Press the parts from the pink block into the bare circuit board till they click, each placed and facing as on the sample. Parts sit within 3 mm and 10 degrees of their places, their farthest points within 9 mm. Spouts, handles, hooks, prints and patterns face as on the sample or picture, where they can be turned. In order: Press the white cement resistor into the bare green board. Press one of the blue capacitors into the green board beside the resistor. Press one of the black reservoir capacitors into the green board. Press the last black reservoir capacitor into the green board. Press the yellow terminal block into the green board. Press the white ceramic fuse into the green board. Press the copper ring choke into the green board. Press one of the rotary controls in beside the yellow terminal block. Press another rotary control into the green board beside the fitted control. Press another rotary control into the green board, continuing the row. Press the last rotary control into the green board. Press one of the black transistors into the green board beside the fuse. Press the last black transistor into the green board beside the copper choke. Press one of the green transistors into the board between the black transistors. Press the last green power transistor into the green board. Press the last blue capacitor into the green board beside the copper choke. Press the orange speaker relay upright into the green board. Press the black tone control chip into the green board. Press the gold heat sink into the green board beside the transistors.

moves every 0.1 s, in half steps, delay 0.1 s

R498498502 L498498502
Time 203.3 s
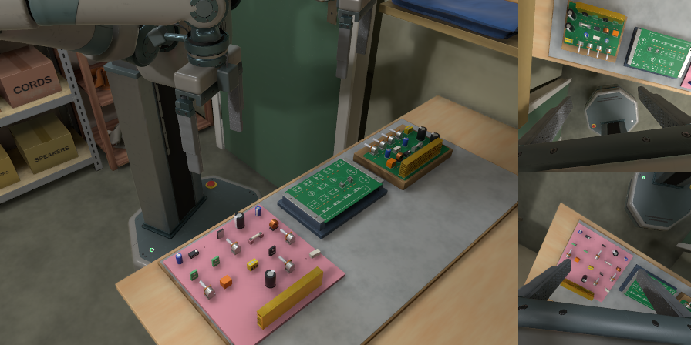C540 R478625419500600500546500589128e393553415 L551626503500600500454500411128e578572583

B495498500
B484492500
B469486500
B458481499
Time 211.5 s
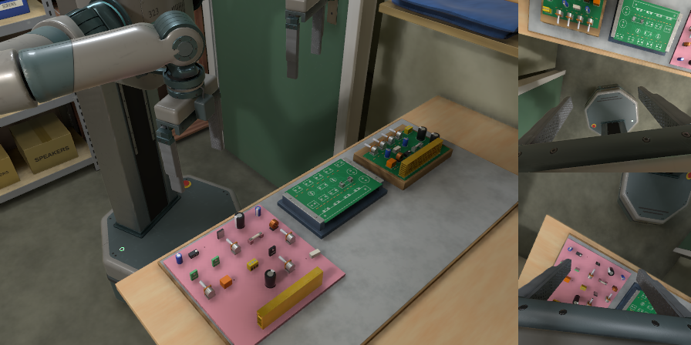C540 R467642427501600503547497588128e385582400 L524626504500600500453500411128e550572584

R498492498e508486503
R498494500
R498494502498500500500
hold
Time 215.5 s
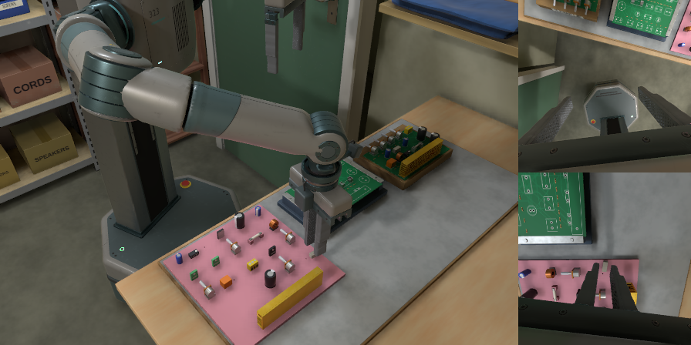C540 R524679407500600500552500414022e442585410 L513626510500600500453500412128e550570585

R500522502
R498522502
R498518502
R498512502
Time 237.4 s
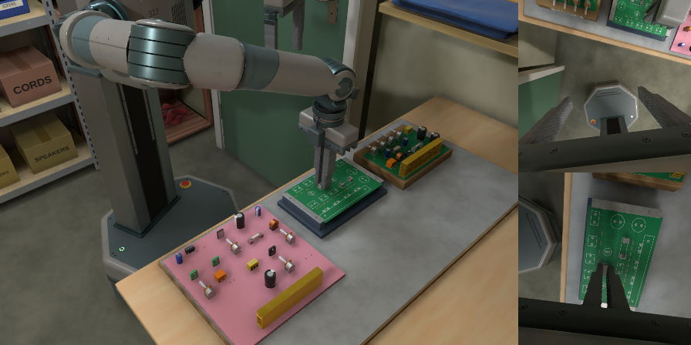C540 R532676452500600500564500424008e459579422 L512626510500600500453500412128e550570585

R504506498
R502506498
R500504496
R500504494
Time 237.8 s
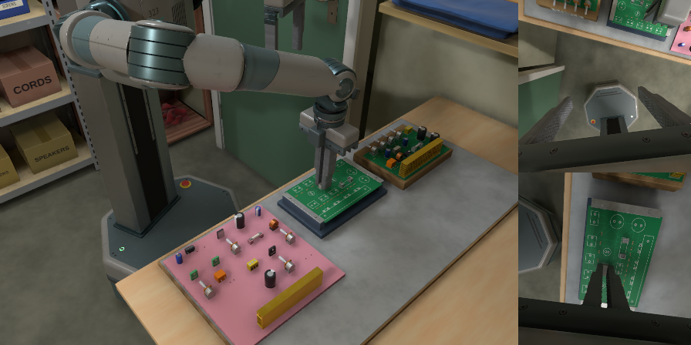C540 R533676452499600500565501424008e459579422 L512626510500600500453500411128e550570585

R498506494
hold
R496506494
R493506492
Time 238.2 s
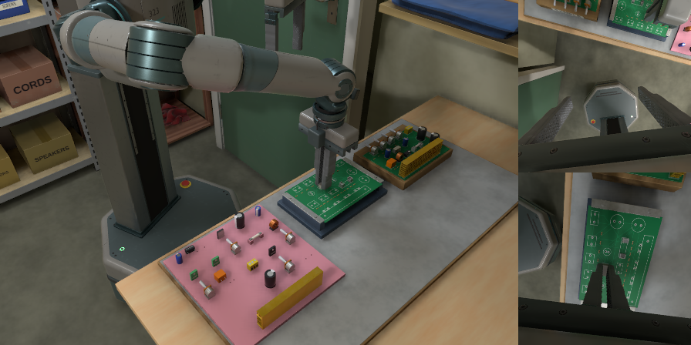C540 R533676452500600501565501424008e458580421 L513626511500600500454500411128e550570585

R491506493
R490506495
hold
R490506497
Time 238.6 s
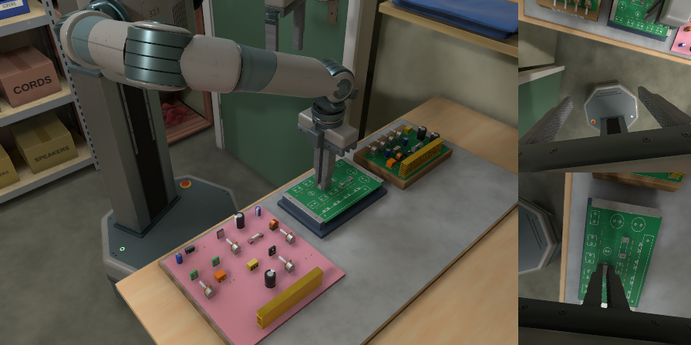C540 R532676452501600501565500424008e458579421 L513626511500600500454500411128e550570585

R488506499
R486508499
R484508499
R486508501
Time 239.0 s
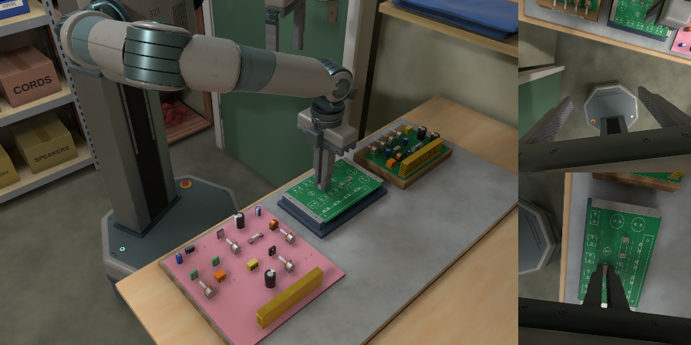C540 R532676452502600500565499424008e457579420 L513626510500600500453500411128e550570585

R488508503
R492508503
R496508502
R500508502
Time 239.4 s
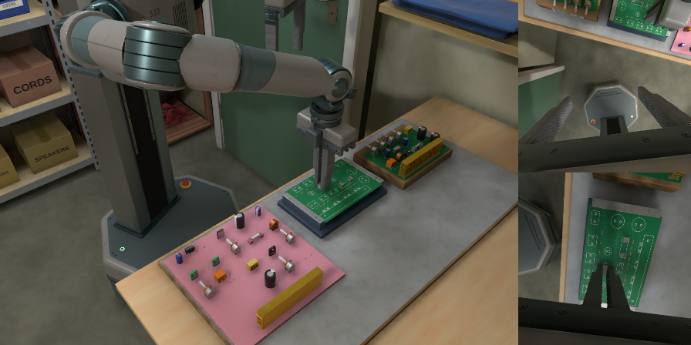C540 R532676452502600500564499424008e458579421 L513626510500600500453500412128e550570585

R502508502
R504506502
hold
hold
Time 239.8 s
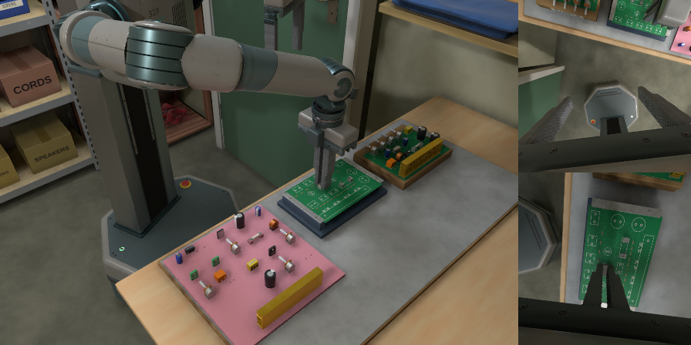C540 R532676452500600500564500424008e458579421 L512626510500600500453500412128e550570585

hold
hold
R502506504
hold
R504506506
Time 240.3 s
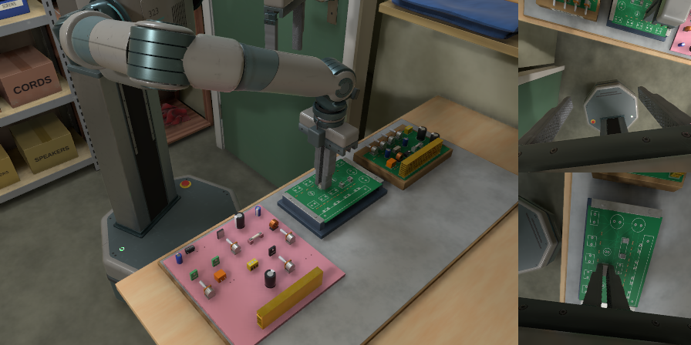C540 R533676452500600500564500424008e459579422 L512626510500600500453500412128e550570585

R506506506
R509506507
hold
R511504507
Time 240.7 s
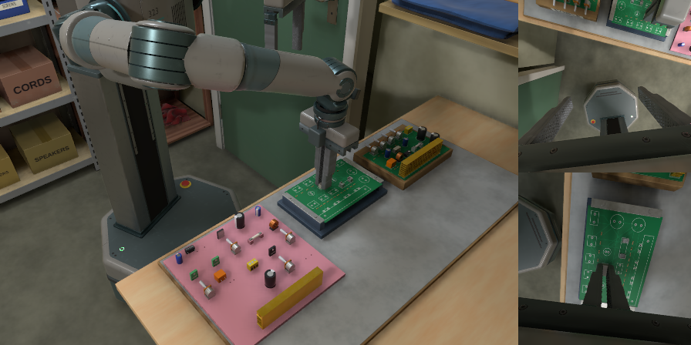C540 R533676452499600499564500423008e460580422 L512626510500600500453500412128e550570585

R506504506500500498500
R502506502500500500500
R498506502500500502500
R498508502500500504500
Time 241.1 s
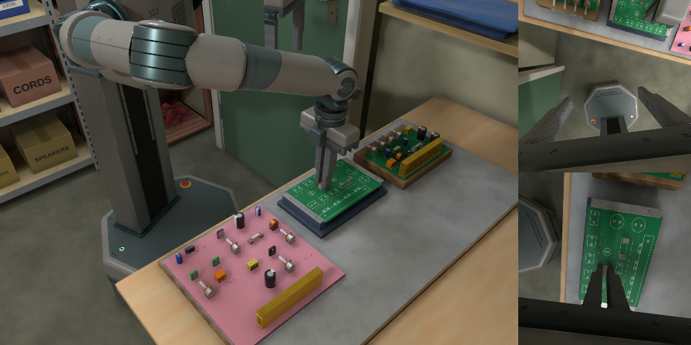C540 R533676452498600499564501423008e460580422 L512626510500600500453500412128e550571585

R498510502498500504500
R496512502
R496514502498500502500
R496518502
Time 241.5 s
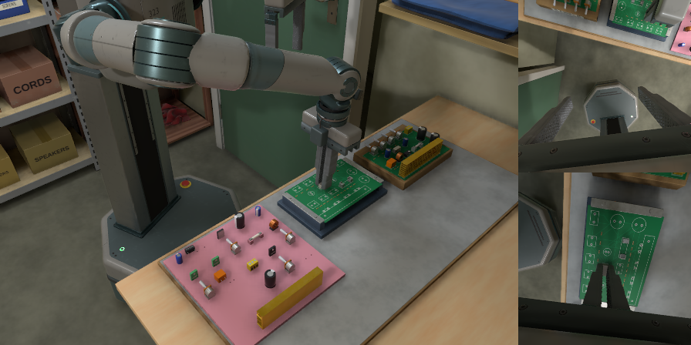C540 R533676452496600498564501423008e461580423 L513626510500600500453500411128e550570585

R496520500500500504500
R496520500
R494522500
R494526500500500502500
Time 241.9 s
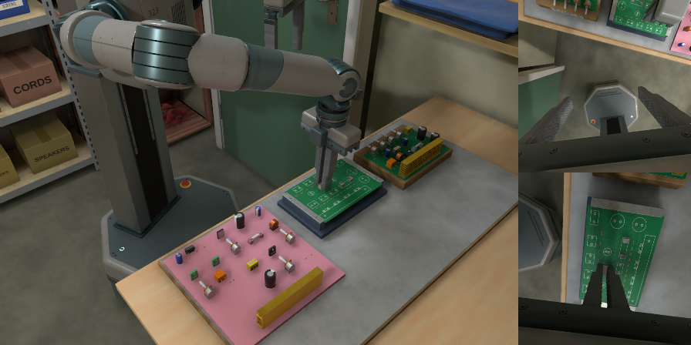C540 R532677452496600499564502423008e461580423 L512626510500600500453500411128e550571585

R494528500
R496528500502498500500
R496530500502498500500
R500500500500500500500
